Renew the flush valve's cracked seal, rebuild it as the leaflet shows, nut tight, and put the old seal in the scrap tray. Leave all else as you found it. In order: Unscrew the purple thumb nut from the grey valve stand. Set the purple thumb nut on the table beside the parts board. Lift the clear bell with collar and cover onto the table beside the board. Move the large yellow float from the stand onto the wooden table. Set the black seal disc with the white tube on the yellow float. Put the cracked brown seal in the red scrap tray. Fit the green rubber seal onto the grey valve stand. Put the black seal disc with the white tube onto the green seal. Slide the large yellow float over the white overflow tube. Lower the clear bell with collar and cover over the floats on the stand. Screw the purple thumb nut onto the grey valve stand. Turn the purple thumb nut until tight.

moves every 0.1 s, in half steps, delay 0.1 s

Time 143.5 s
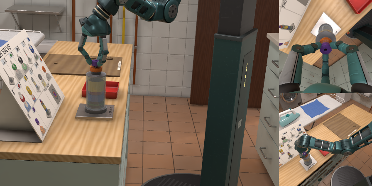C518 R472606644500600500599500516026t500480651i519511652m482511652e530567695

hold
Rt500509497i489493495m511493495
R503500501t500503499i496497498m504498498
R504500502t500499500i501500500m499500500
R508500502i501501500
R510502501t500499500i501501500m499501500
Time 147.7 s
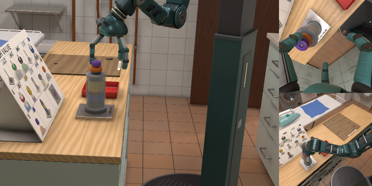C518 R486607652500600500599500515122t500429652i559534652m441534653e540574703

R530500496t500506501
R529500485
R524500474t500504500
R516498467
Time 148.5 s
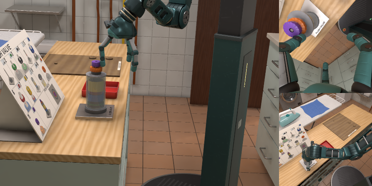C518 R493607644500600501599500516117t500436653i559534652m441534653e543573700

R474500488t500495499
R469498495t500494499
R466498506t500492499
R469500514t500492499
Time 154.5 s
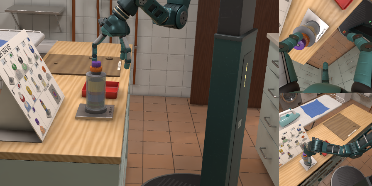C518 R488607652500600500599500515122t500429652i559534652m441534653e541574704

R526500482t500506501
R520500472t500504500
R512498465
R502498464t500499500
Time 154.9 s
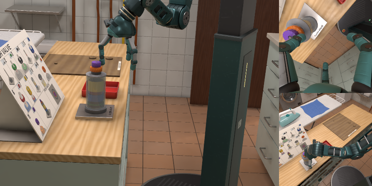C518 R493607649500600500599500515117t500436653i559534652m441534653e543574703

R492500470t500497500
R483500475t500495500
R478500483t500494499
R471498490t500492499
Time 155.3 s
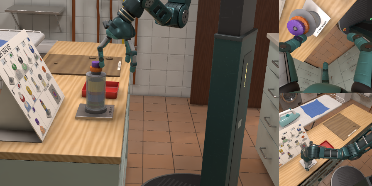C518 R492607643500600501599500516116t500438653i559534652m441534653e542572699

R467498499t500491499
R466500509t500491499
R472500519t500492499
R480500528t500496499
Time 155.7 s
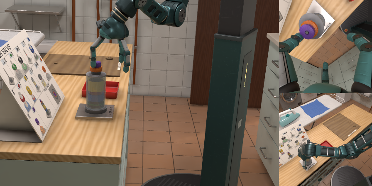C518 R486607642500600500599500516121t500429652i559534652m441534653e538571697

R491498531
R500500531t500502500
R506500526t500504501
R514500524t500505501
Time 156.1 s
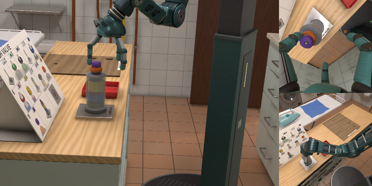C518 R484607648500600500599500516123t500427652i559534652m441534653e538572700

R521500520t500506501
R528500511t500506501
R531500500t500507501
R532500491
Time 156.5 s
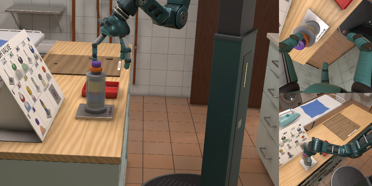C518 R488607652500600500599500515121t500430652i559534652m441534653e541574704

R528500481t500505500
R520500472
R510498466
R501498467t500498500
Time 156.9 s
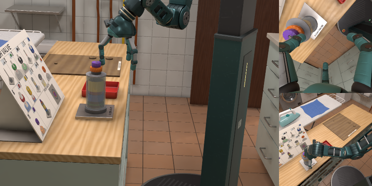C518 R493607649500600500599500515117t500436653i559534652m441534653e543574703

R492500470t500497500
R485500474t500495500
R477500481
R471498490t500493499
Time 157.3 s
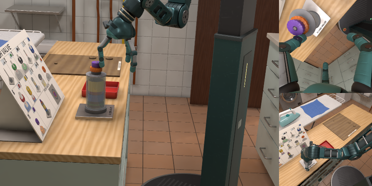C518 R492607643500600501599500516116t500437653i559534652m441534653e542572699

R467498499t500492499
R467500510t500491499
R470500520t500492499
R480500528
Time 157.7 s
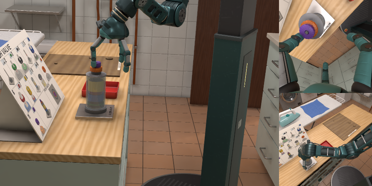C518 R486607642500600500599500516121t500430652i559534652m441534653e539571697

R489500532
R500500531t500501500
R506500526t500503500
R514500524t500504501
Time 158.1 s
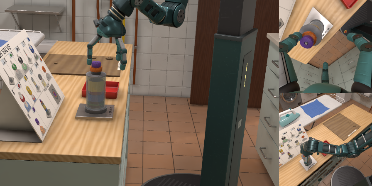C518 R484607648500600500599500516123t500427652i559534652m441534653e538572700

R521500520t500505501
R528500511t500506501
R531500500
R532500491t500506501
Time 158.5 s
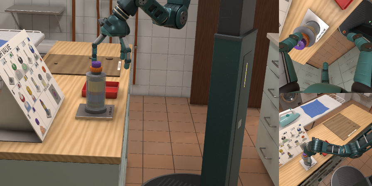C518 R488607652500600500599500515122t500429652i559534652m441534653e541574704

R528500481t500506501
R520498472
R511500463t500503500
R501500462t500500499
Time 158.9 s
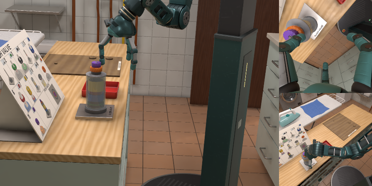C518 R493607649500600500599500515117t500435653i559534652m441534653e543574703

R493500469t500498499
R484500477t500496500
R478500483t500495500
R472498491t500494500
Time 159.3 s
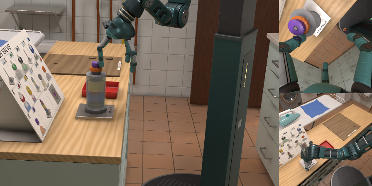C518 R492607643500600500599500516116t500437653i559534652m441534653e542572699

R469498499t500493499
R468500509t500492499
R470500520t500492499
R478500529
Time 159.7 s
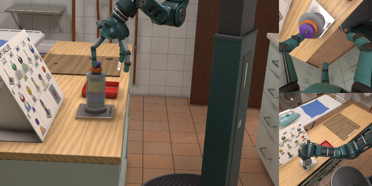C518 R486607642500600500599500517120t500431652i559534652m441534653e539571697

R488500526
R497500514
Rt500503500
Rt500504501
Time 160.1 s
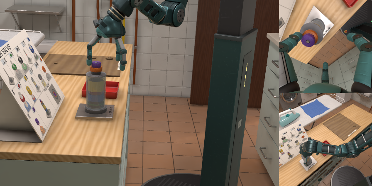C518 R484607646500600500599500516122t500427652i559534652m441534653e538571699

Rt500504501
R501500506t500504501
R504500519t500504500
R511500526t500505500
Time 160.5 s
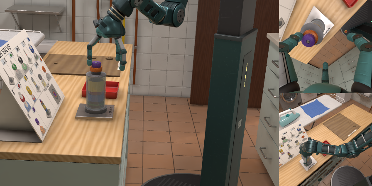C518 R484607647500600500599500516121t500429652i559534652m441534653e538572699

R517500529
R525500522t500506501
R529498513t500507501
R533500501t500507501
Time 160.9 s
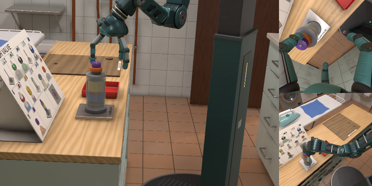C518 R487607652500600500599500515121t500430652i559534652m441534653e540574703

R532500491
R528500481
R519498473
R511500468
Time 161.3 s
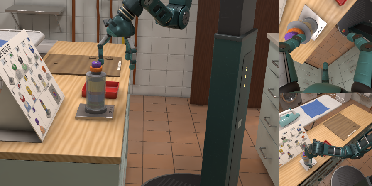C518 R493607650500600500599500515117t500436653i559534652m441534653e543575704

R502500468t500498500
R493500472t500496500
R486498476t500495500
R478500483
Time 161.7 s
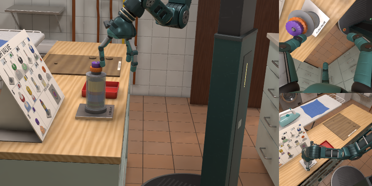C518 R493607644500600501599500516116t500437653i559534652m441534653e542573700

R471500490t500493499
R468500501
R468500509t500493499
R473500521t500494499
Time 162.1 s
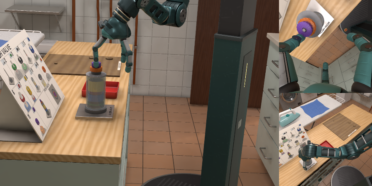C518 R488607641500600500599500516119t500433653i559534652m441534653e539571697

R480500528
R485500525500498500500t500499499
R484500512500490500500t500501500
R478500499500480500500t500503500
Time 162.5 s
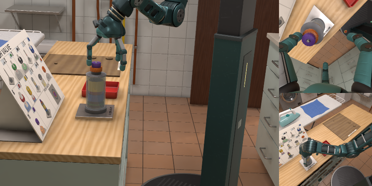C518 R484607646500600500598500518122t500428652i559534652m441534653e538571699

R468500493498470501500t500503501
R461500493498464501500t500503501
R457500495500462500500
R462500495500468500500
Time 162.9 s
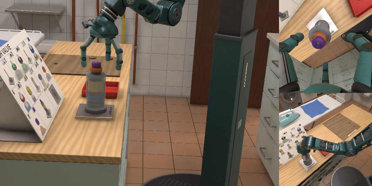C518 R477607645500600500592500539120t500431653i559534652m441534653e535571699

R472500496498476501500
R485500498498484501500
hold
hold
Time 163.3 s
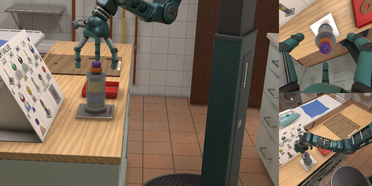C518 R472607644500600500585500553120t500432653i559534652m441534653e531569699

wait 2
Rt500502500i497499500m502499500
Rt500508500i493496500m507496500
Rt500511500i489494500m510494500
Rt500509500i489494500m510494500
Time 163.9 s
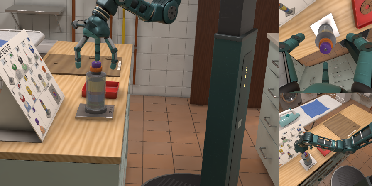C518 R472607644500600500585500553114t500435653i556533652m444532653e531569699

Rt500506500i489494500m510494500
Rt500504500i489494500m510494500
Rt500505500i490494500m510494500
Rt500507500i490494500m510494500
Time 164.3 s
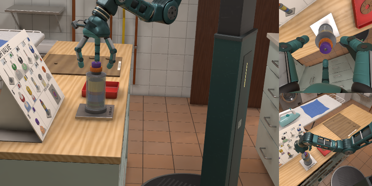C518 R472607644500600500585500553087t500445653i543525652m456525653e531569699

Rt500509500i490494500m510494500
Rt500512500i490494500m511494500
Rt500512500i490494500m511494500
Rt500512500i490494500m511494500
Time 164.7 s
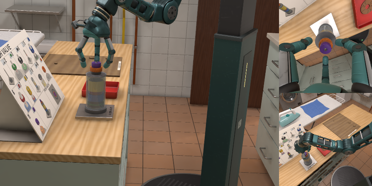C518 R472607644500600500585500553061t500455653i531518652m469518653e531569699

Rt500513500i489494500m511494500
Rt500513500i489494500m511494500
Rt500513500i490494500m510494500
Rt500513499i500500499m501500499
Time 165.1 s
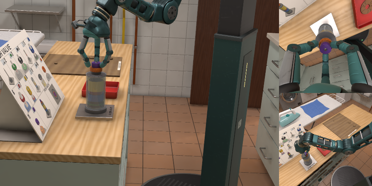C518 R472607644500600500585500553032t500472653i520511653m480511653e531569699

Rt500503499i495497497m506497497
Rt500508495i484491491m517491491
Rt500515491i474485485m526485484
Rt500520489i470483481m530483480
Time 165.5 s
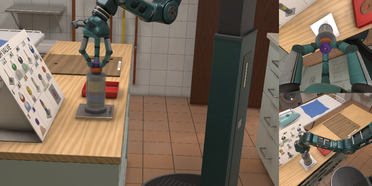C518 R472607644500600500585500553027t500478652i519511653m481511653e531569699

R497498499500506500500t500519490
R500498500500538500500m529484481
R500498500500576500500i471484482m529484481
R500498500501596502500i471484482m529484481
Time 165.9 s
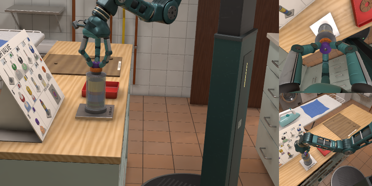C518 R472607644500600500590500544025t500479651i518510653m482510653e531569698

R500498500501600502500
R500498500500600500500
R500498500500600500500
R500498500502600499500
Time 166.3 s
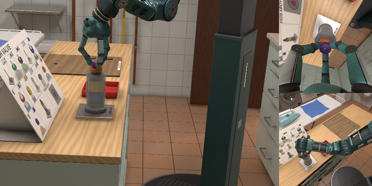C518 R472607644500600500597500476025t500479651i518510653m482510653e529564691

R500498500503594501500
R498498501501560502500
R498498501500524500500
R498498501500506500500i471485482m529484481
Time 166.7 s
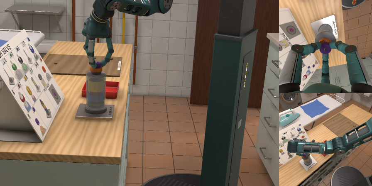C518 R472607644500600501566500425025t500479651i518510653m482510653e524556683

Ri471485482m529484482
Ri471485482m529484482
Rt500514493i477488487m523488487
Rt500505498i492496497m508496497
Rt500499500i501500500m499500500
Rt500499500m499501500
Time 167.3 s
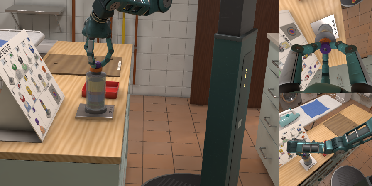C518 R472607644500600501565500424026t500478651i518510653m482510653e523556682

Rt500498500i501501500m499501500
R500500500i501501499m499501499
Rt500495500i505503499m495503499
Ri505503499m495503499
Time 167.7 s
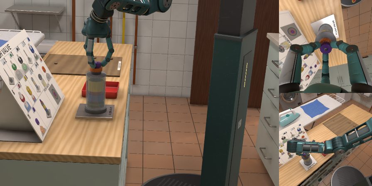C518 R471607644500600501564500423031t500476652i521512653m480512653e523555682

Ri503502500
Rt500499501
R500500500500494500500
R500500500499460498500
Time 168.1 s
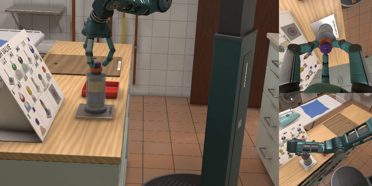C518 R472607644500600501564501423041t500472652i525514653m475514652e523555682

R503500501499424498500
R501500502500404500500m501500500
R501500502499400503500
R501500502498400501500
